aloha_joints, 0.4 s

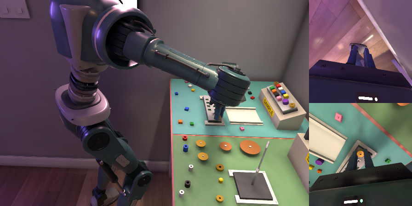R joints 66 64 -90 105 -106 73 121, 412 -317 840, 0 0 -100, -98 -22 0, 20. L joints 6 2 147 26 163 22 139, -7 320 404, -3 -1 -100, 100 1 -3, 21. Torso joints 430. Base. Camera -250 -831 1454, 45 68 -57, 84 -54 1
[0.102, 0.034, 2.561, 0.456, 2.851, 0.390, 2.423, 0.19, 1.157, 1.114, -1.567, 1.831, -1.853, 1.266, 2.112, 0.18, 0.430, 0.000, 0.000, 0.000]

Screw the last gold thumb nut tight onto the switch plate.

[0.101, 0.035, 2.561, 0.453, 2.849, 0.388, 2.424, 0.19, 1.132, 1.113, -1.536, 1.830, -1.861, 1.278, 2.891, 0.32, 0.430, 0.000, 0.000, 0.000]
